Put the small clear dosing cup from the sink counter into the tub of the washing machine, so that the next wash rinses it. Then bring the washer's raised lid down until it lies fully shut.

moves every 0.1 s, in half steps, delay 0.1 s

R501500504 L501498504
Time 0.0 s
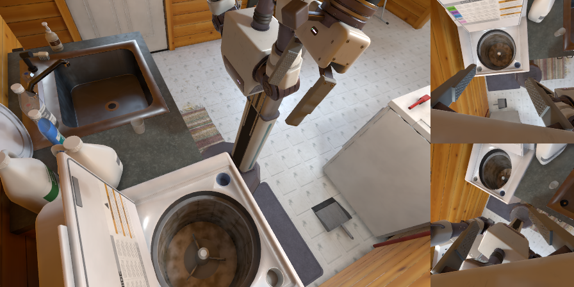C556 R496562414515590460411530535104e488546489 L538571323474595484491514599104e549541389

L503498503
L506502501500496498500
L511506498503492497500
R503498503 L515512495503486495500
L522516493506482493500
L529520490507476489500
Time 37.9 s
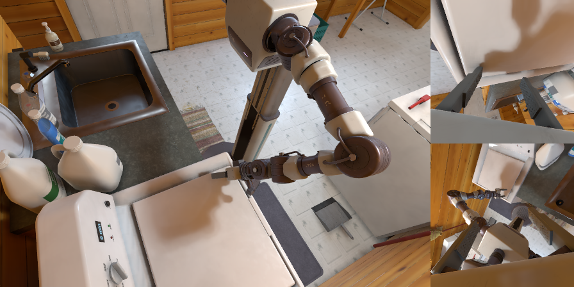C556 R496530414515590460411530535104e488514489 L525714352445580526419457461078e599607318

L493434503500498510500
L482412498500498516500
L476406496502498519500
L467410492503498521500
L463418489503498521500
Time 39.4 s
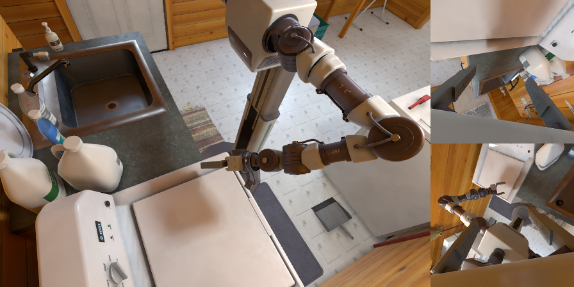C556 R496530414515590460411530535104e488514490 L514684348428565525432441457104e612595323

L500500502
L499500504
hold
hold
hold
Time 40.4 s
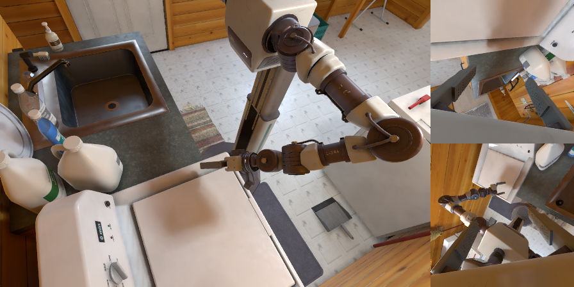C556 R496530414515590460411530535104e488514490 L514684348428565525432441457104e612595323

hold
hold
hold
hold
hold
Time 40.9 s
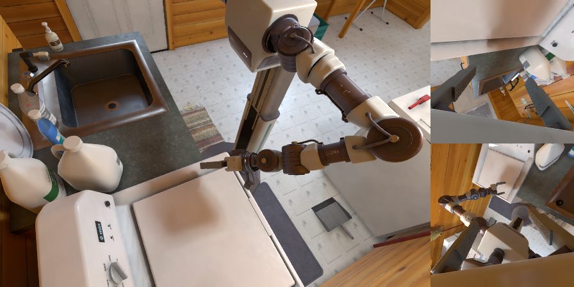C556 R496530414515590460411530535104e488514490 L514684348428565525432441457104e612595323

done
